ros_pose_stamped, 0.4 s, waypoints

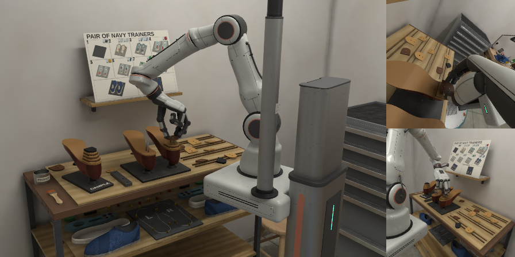R 493 29 178, 0 0 -100, -43 -90 0, 28, tips 22 46 176, 33 92 178, 9 99 178, -14 61 79, -31 60 72. Base. Camera -719 1252 717, 64 -72 -29, -75 -67 0
pose: {position: {x: 0.4930, y: 0.0290, z: 0.1778}, orientation: {x: 0.975, y: -0.221, z: 0.002, w: 0.001}}
gripper: {position: 0.0285}
thumb: {thumb_x: 0.0220, thumb_y: 0.0456, thumb_z: 0.1761}
index: {index_x: 0.0335, index_y: 0.0918, index_z: 0.1780}
middle: {middle_x: 0.0089, middle_y: 0.0989, middle_z: 0.1779}
ring: {ring_x: -0.0144, ring_y: 0.0613, ring_z: 0.0793}
little: {little_x: -0.0313, little_y: 0.0595, little_z: 0.0724}
base: {forward: 0.0000, left: 0.0000, turn_left: 0.000}

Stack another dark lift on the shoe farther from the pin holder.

pose: {position: {x: 0.4930, y: 0.0290, z: 0.1700}, orientation: {x: 0.975, y: -0.221, z: 0.002, w: 0.000}}
gripper: {position: 0.0140}
thumb: {thumb_x: 0.0221, thumb_y: 0.0509, thumb_z: 0.1749}
index: {index_x: 0.0333, index_y: 0.0903, index_z: 0.1777}
middle: {middle_x: 0.0089, middle_y: 0.0951, middle_z: 0.1769}
ring: {ring_x: -0.0146, ring_y: 0.0617, ring_z: 0.0787}
little: {little_x: -0.0307, little_y: 0.0594, little_z: 0.0725}
